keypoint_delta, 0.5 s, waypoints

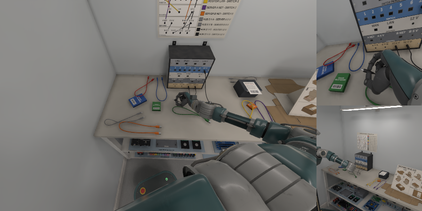R 111 575 441, -74 65 20, 21 -6 98, 0, tips 18 36 107, 21 55 108, 7 46 62, -10 43 55, -22 42 51. Base. Camera 634, 0 82 58, 100 0 0

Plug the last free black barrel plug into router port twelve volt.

R496499486486449568498449564t501509495i500491495m500499501r500500500l500500500 B500500500
